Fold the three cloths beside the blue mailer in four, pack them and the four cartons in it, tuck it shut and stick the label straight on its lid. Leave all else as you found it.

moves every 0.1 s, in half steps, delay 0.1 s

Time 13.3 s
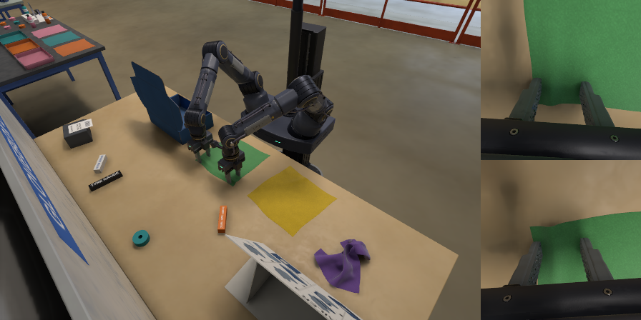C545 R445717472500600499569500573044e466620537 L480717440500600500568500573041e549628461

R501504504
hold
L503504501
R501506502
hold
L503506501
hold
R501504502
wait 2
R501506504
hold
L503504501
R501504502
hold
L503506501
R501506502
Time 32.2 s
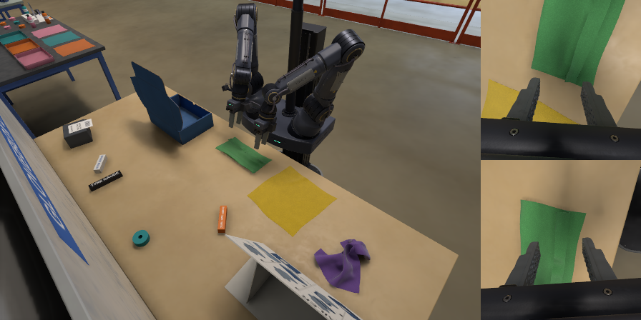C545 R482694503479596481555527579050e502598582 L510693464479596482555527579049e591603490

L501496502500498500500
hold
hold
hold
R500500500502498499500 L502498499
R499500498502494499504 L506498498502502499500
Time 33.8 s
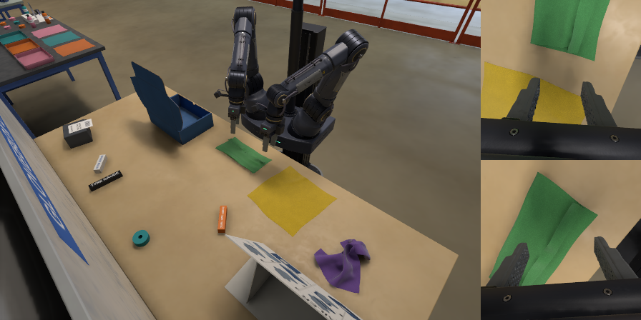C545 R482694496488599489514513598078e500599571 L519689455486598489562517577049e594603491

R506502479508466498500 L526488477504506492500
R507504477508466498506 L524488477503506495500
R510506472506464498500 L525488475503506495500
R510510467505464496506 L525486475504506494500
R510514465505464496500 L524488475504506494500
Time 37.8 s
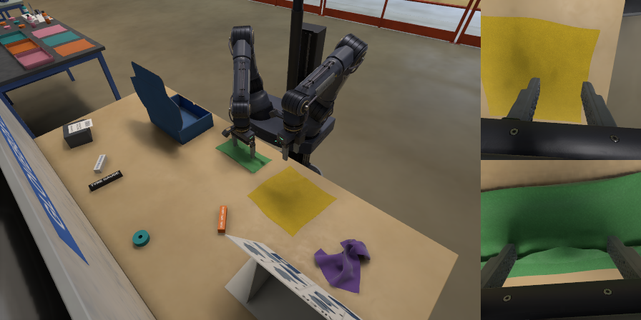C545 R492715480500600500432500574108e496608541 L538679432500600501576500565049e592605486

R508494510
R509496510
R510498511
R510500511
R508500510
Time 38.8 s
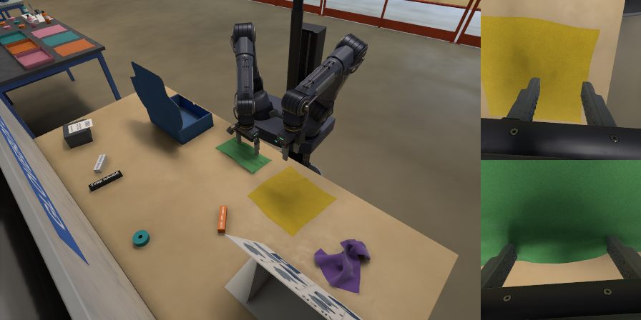C545 R496715484500600500432500573108e498606544 L538679432500600501576500565049e592605486

R502506506
R502504506
R501502504
hold
hold
R498486501498498501497
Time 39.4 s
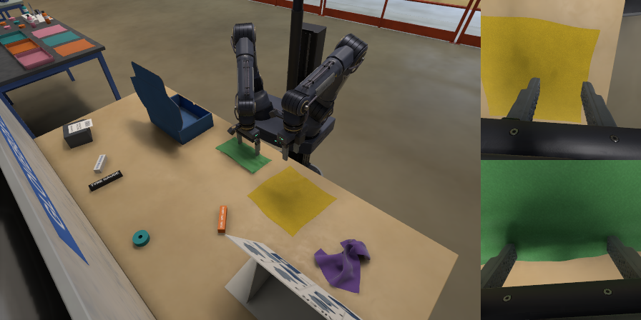C545 R497717485500600500432500573108e499607544 L538679432500600501576500565049e592605486

R495474497498498501490
R492470494499498498500
R486474490499496498500
R482482483
R478490478500500500460
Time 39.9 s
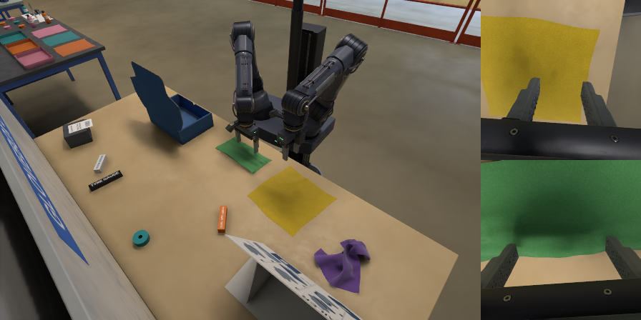C545 R495711483501600499430501572098e496606546 L538679432500600501576500565049e592605486

R479504480500500500460
R482516485500500500466
R489522491
R494526494
R497518499
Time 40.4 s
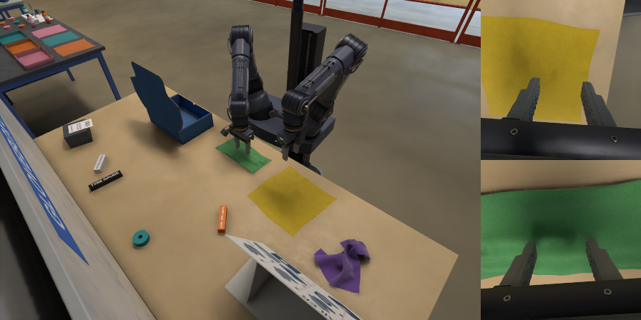C545 R490714478501600500430501572058e495609540 L538679432500600501576500565049e592605486

hold
hold
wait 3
R501500502
R501502502
R499506503
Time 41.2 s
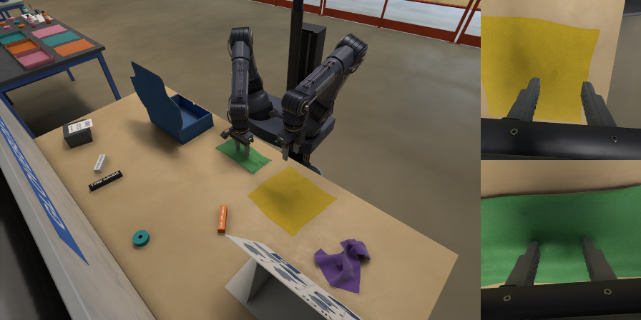C545 R490716478501600500430501572050e495609540 L538679432500600501576500565049e592605486

R499506503
R501506502
R501506502
R501506502
R501508502
hold
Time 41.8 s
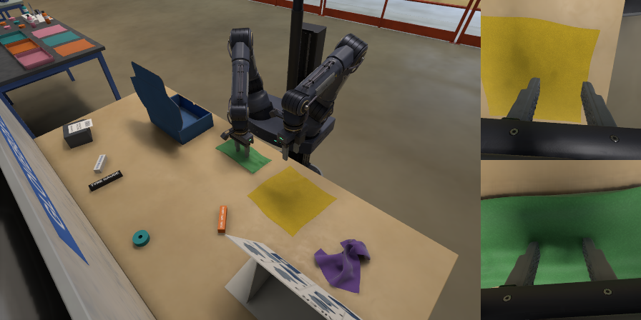C545 R490717478500600500430500572051e495610539 L538679432500600501576500565049e592605486

R501506502
hold
hold
R501506502498500501495
hold
R501504502500500500490
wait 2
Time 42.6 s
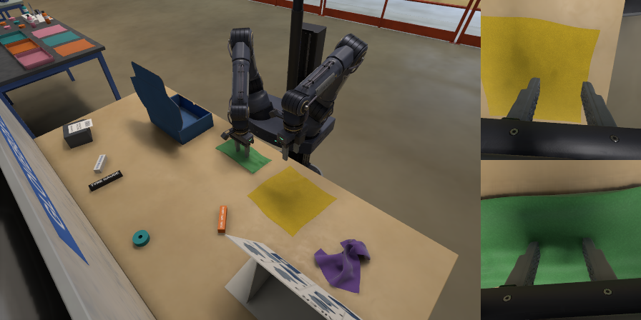C545 R490717478500600500430500572041e495610539 L538679432500600501576499565049e592605486

R499506504
R499506504500500500497
hold
hold
hold
R499506504500500500495
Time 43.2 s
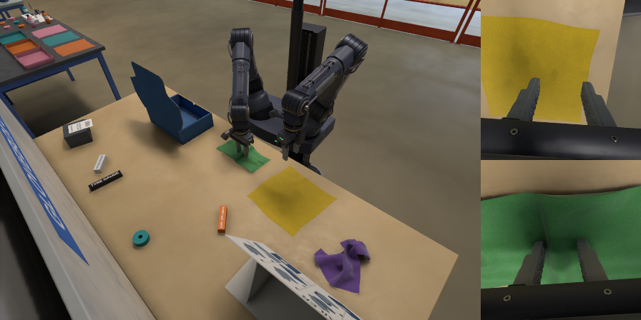C545 R490717478500600500430500572038e495609539 L538679432500600501576500565049e592605486

hold
hold
hold
R501504504500500500496
R501506504
hold
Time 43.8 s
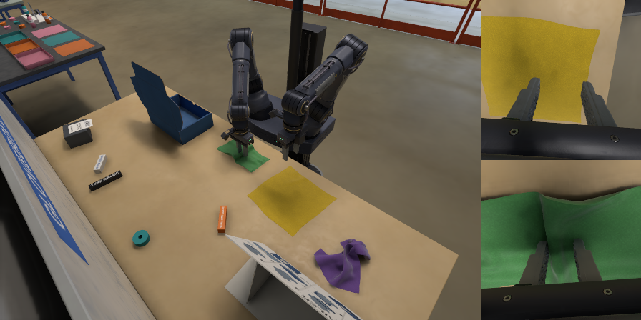C545 R490717478500600499430500572030e495609539 L538679432500600501576500565049e592605486

hold
R501506504500500500496
hold
R499506504500500500497
hold
R499506504500500500497
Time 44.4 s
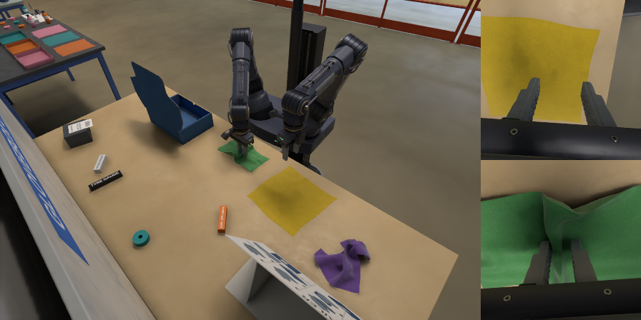C545 R490717478500600499430500572023e495609539 L538679432500600501576500565049e592605486

hold
hold
hold
R501506502502500499496
hold
hold
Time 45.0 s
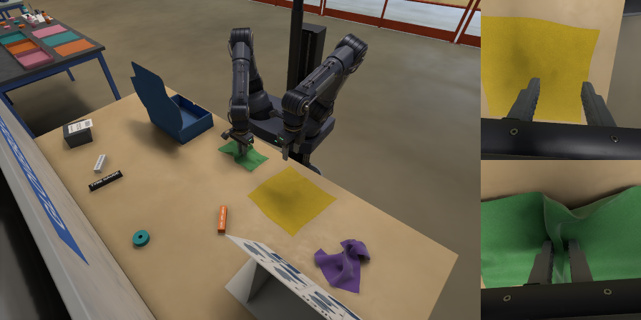C545 R490717478500600500430500572017e495610539 L538679432500600501576500565049e592605486

hold
R501506504500500500496
hold
hold
hold
R499506504500500500495
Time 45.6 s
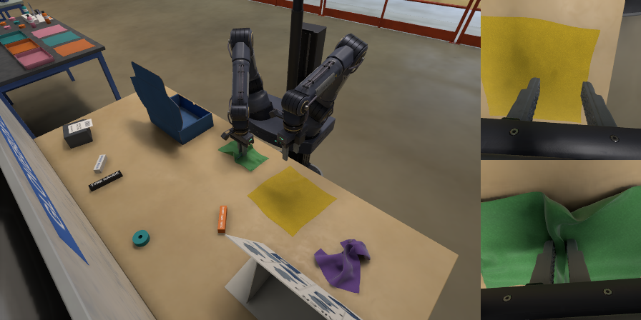C545 R490717478500600500430500572014e495610539 L538679432500600501576500565049e592605486

hold
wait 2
R501504504500500500496
R501506504500500500504
R501506504500500500490
hold
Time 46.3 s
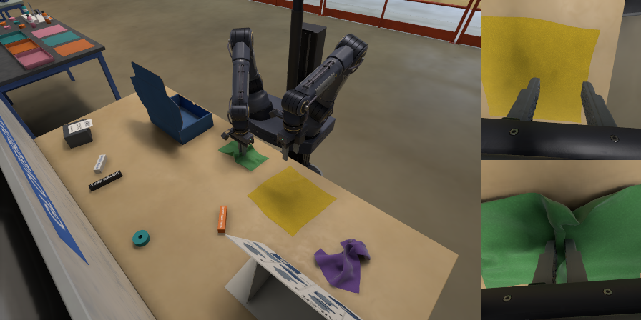C545 R490717478500600499430500572010e495609539 L538679432500600501576500565049e592605486

hold
hold
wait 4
R501502504
R501498504
R501488502
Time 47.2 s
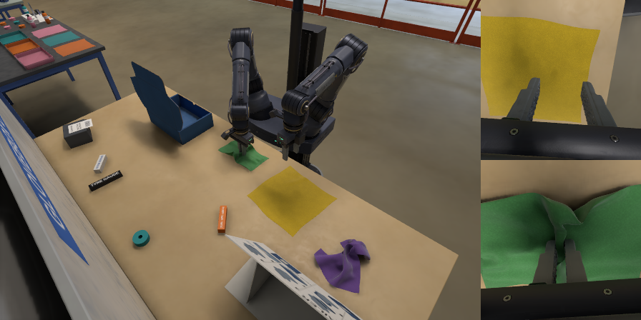C545 R490717478500600500430500572010e495609539 L538679432500600501576499565049e592605486

R501476502
R499466503
R499460503500498500500
R499454503
R501452502
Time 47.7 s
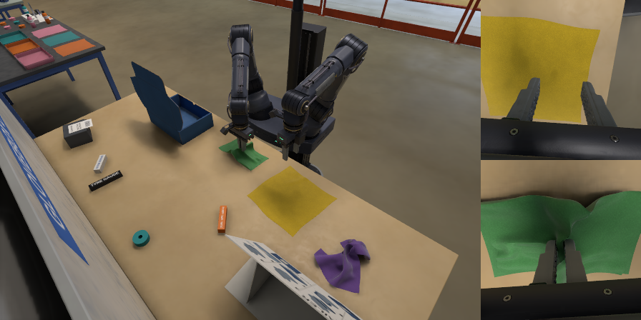C545 R490709478500600500430500571010e495607543 L538679432500600501576500565049e592605486

R501450502
R499450504502498499500
R496448508
R493448511
R488450514
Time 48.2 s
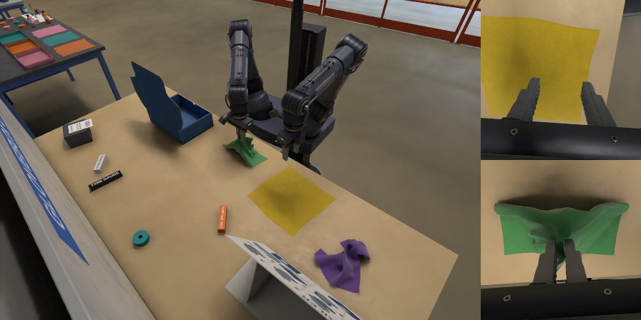C545 R490696479500600500429500570010e494605549 L538679432500600501576499565049e592605486

R485452518
R483456518
R481460519
R479468519
R475470521
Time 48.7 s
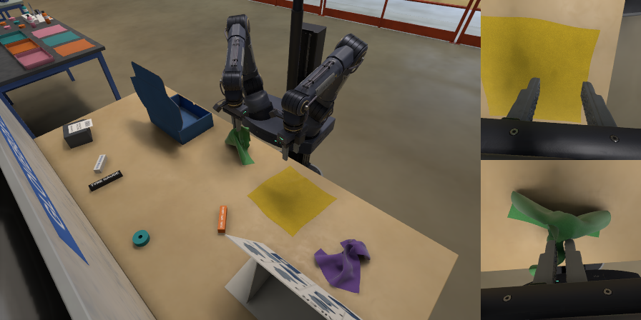C545 R484683484500600500429500570010e492602558 L538679432500600501576499565049e592605486

R470472524
R466472526
R465476528
R461478530
R459482530
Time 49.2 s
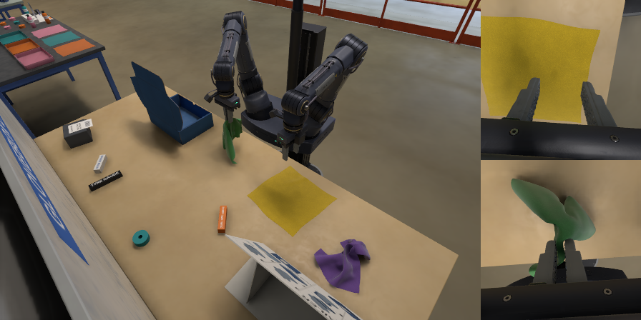C545 R475676490500600500429500570010e488601566 L538679432500600501576499565049e592605486

R463486527
R470490523
R476492518
R483496514
R489498510
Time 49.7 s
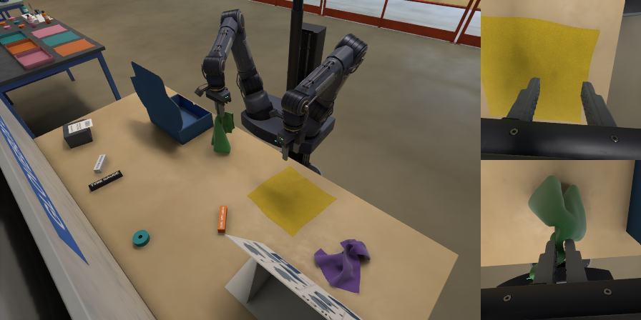C545 R468674495500600500429500570010e486601570 L537679432500600501576499565049e592605486

hold
hold
hold
hold
hold
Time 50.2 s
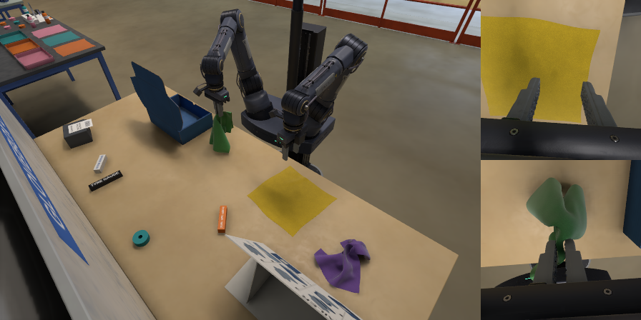C545 R467674496500600501429500570010e485601571 L537679432500600501576500565049e592605486

hold
hold
hold
hold
hold
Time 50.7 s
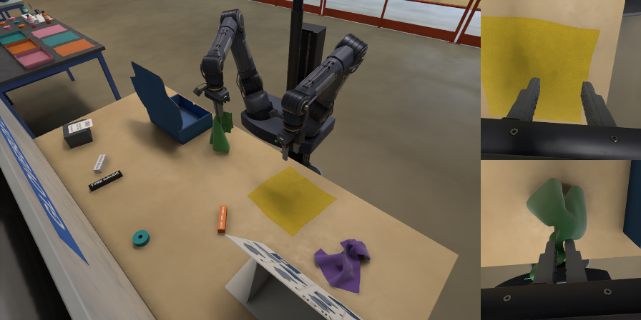C545 R467674496500600501429500570010e485601571 L537679432500600501576500565049e592605486

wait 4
R501496502 L497500503501500502500
R501494502 L494500506504500505500
R502492499 L489502512509500508500
R502488499 L482502516513498513500
R504484501 L475504519518498517500
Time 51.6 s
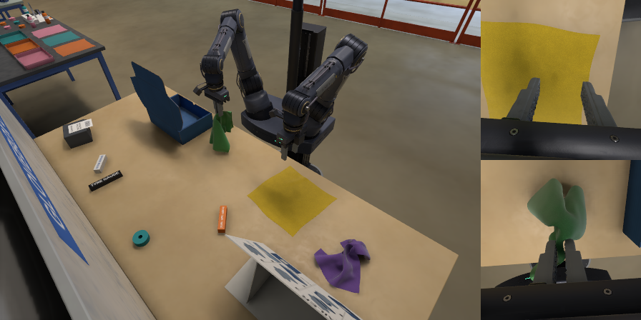C545 R467672496500600501429500570010e485601570 L536680434496600505576500565049e592605485

R504480501 L470506523521498520500
R504480499 L467506528524498522500
R504480499 L466506530525498524500
R506478498497500499500 L465506528525498524500
R506478498 L465504528525500524500
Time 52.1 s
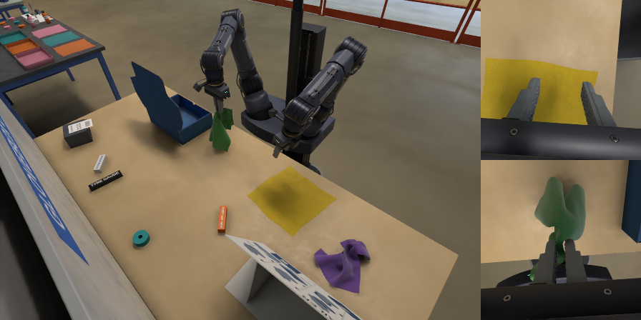C545 R468667495500600500429500570010e486600571 L527682440476594526574501567049e591606481

R504480499 L463502529525500524500
R504480499 L463504529526498523504
R504480501 L463504527525498524500
R504478499 L463502527525496524506
R504478499 L465502528525496524500
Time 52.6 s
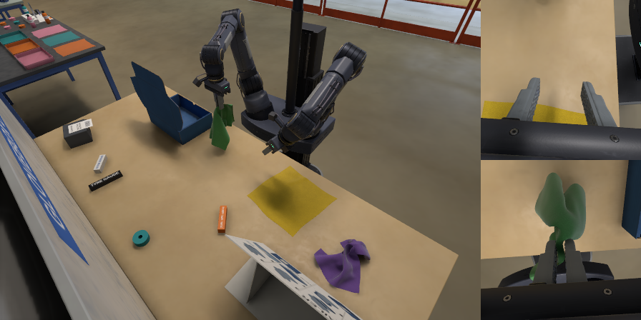C545 R469662494501600499429501570010e486600571 L516683448457577546573501568055e589609476

R504478499 L464502531525498525500
R504480499 L463502529525498524500
R504480499 L463500527523496524504
R504480501 L463500527523496524500
R504480501 L466500526522498522500
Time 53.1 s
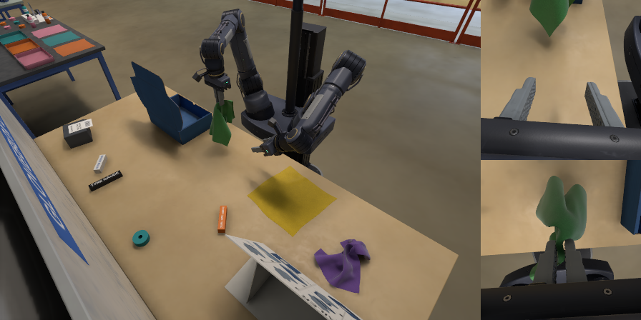C545 R470656493501600500429501571010e486600570 L506684455440553560571501570059e588613468

R504482499 L470500524519498519500
R504486499 L478500518515498514500
R503490501 L485500513509498510500
L492498509506500506500
L496498506503500503500
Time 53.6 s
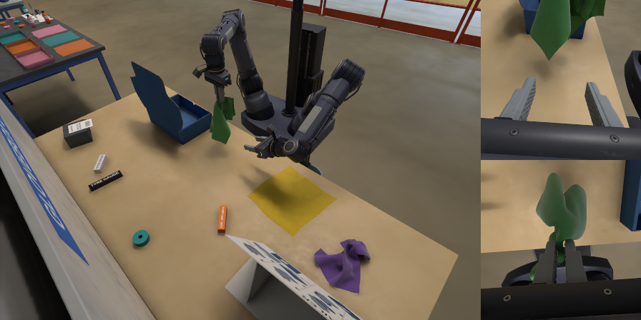C545 R470653493501600500429501571010e487600569 L500684460433535565570500571059e586617463

R501498502
hold
hold
hold
hold
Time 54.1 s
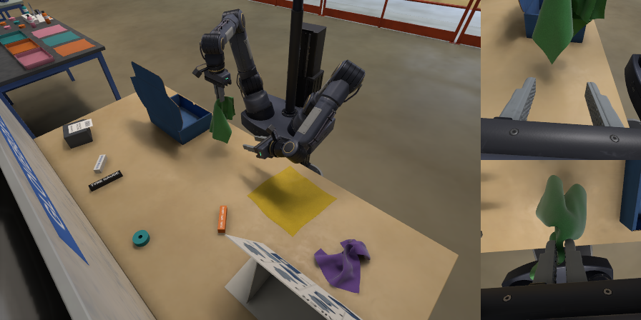C545 R470653493501600500429501571010e487600569 L499684460433534566570500571059e586617463

hold
hold
hold
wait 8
R501498502500498500500
R501498502500496500500
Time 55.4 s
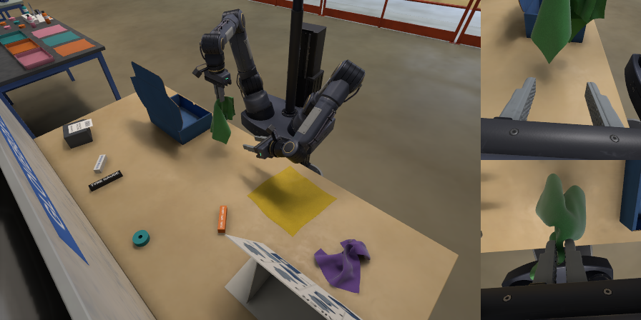C545 R470653493501600500429501571010e487600569 L499684460433534566570500571059e586617463

R500496500498492501500 L499498504503500501500
R500494500498488501500 L497498505503502503500
R497492499500484500500 L497500505504502505500
R497492499501480502500 L496498508506502504500
R497490497501476502500 L494498508508504506500
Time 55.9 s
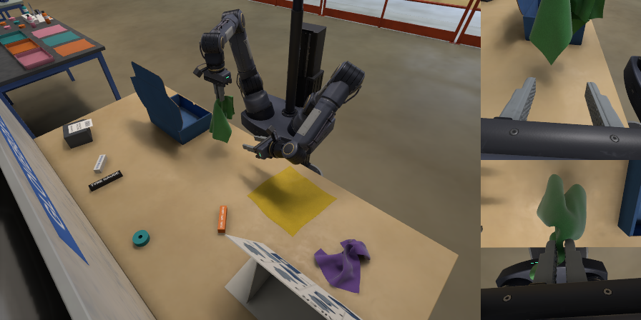C545 R470651492500600499422501562010e486601569 L499684460433531567571500571059e586619461

R497488497500474500500 L494498508507504508500
R496488495500470500500 L494498508507504508500
R499486496500470500500 L495498510509504508500
R499486496500470500500 L495498510509502508500
R498488494500468500500 L495498510509502508500
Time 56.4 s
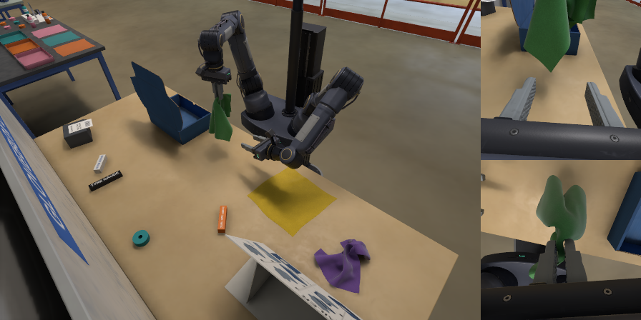C545 R469648490500600500408500539010e485601566 L497684462434521572573499568059e584622457

R496488495500470500500 L495498510508504506500
R496486495500470500500 L494498508509504508500
R497486497500470500500 L494500508509504508500
R497488497500470500500 L494500508509504508500
R496488495498468501500e504502488 L495498510509504508500
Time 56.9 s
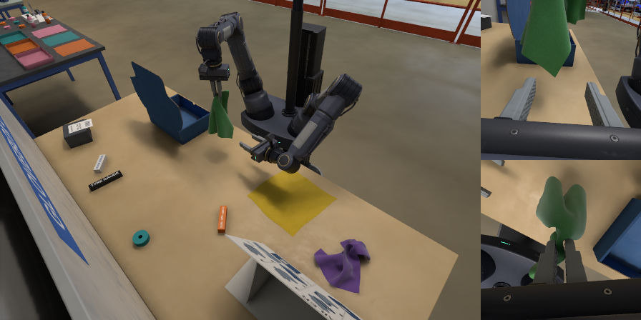C545 R469645488500600500401500514009e485602564 L496684464435511575575499566059e583626454

R498486494498468501500e504502486 L494498508509504508500
R499486496501468502500 L494498508509504508500
R496488495501470502500 L494498508508504506500
R496488495500470500500 L496498508508502506500
R497486497500470500500 L497498509509502508500e488514489
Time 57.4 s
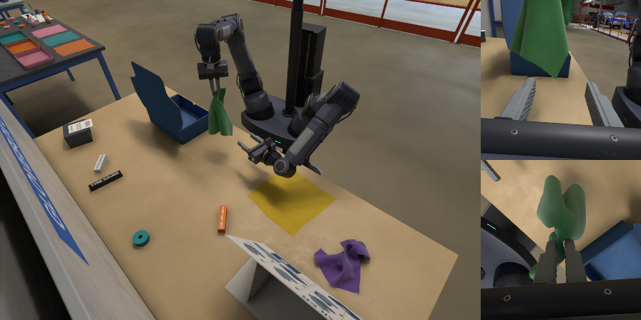C545 R468642486499600500401499484009e485603561 L494684466437500578578498563059e581631450

R497486497500470500500 L495498510507504508500
R496488495500468500500 L495498510507504508500
R496488495500470500500 L494498508509504508500
R499486496500470500500 L496500508509504508500
R499486496500470500500 L496498508509504508500
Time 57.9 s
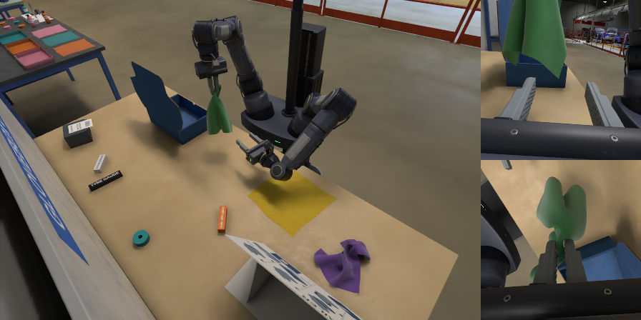C545 R466638484500600500412500453009e483604557 L493684468441488580580499560059e578636446

R496488495498472501500 L496498508508504506500
R497490497500476500500 L496498508506502506500
R499492498500478500500 L496498508506502504500
R499492498500482500500 L497498505506502504500
R498494501500486500500 L497498505503502503500
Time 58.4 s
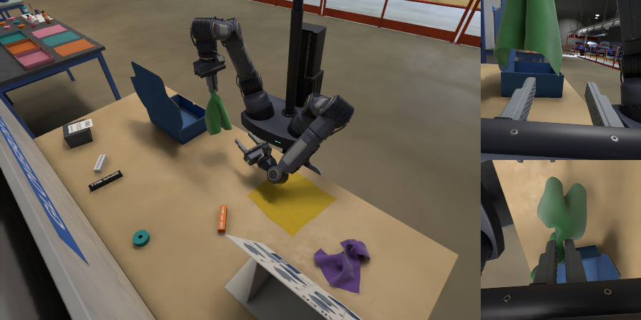C545 R466636483500600500424500434009e482605554 L492683469443480580582500558059e576640444

R498496501500492500500
R501496502498496501500 L499498504501500502500
R501498502
R501498502500498500500
hold
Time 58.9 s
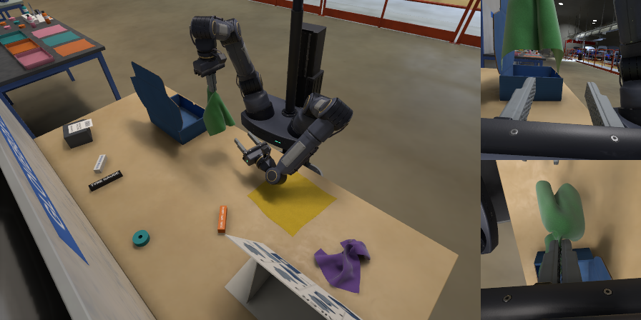C545 R465635482500600499430499429002e482605554 L491683470444478580582500557059e576641443

hold
hold
hold
hold
hold
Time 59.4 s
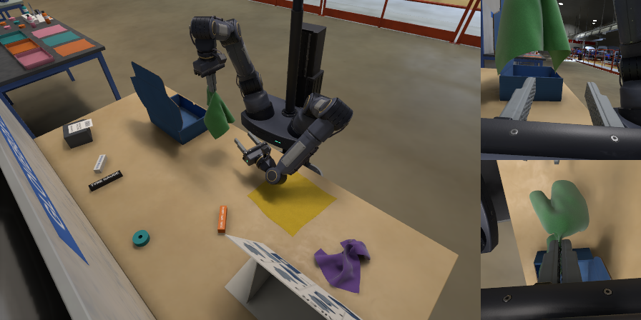C545 R465635482500600500430500429002e482605553 L491683470444478580582500557059e576641443

hold
hold
hold
hold
hold
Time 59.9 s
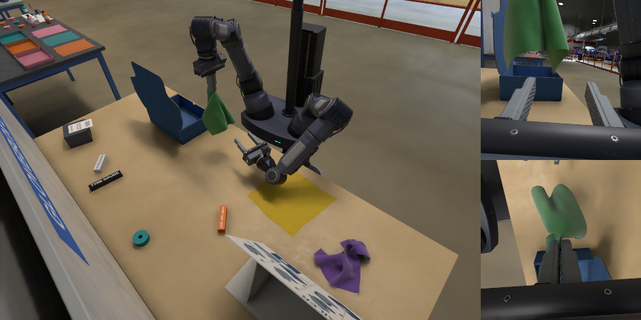C545 R465635482500600500430500429002e482605553 L491683470444478580582500557059e576641443

hold
hold
hold
hold
hold
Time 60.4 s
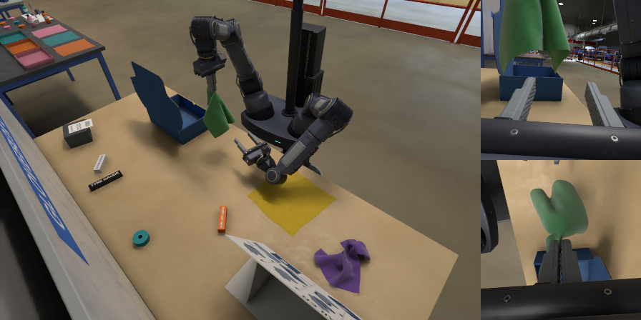C545 R465635482500600500430500429002e482605553 L491683470444478580582500557059e576641443

hold
hold
hold
hold
hold
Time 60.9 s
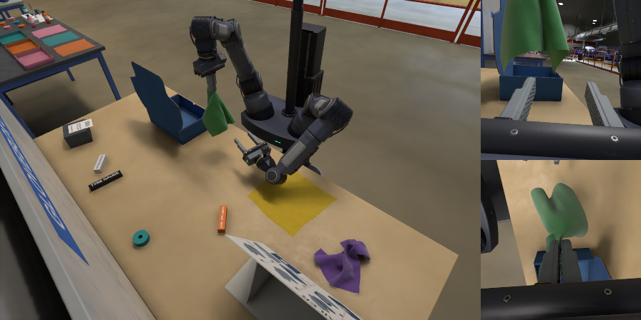C545 R465635482500600500430500429002e482605553 L491683470444478580582500557059e576641443

hold
hold
hold
hold
hold
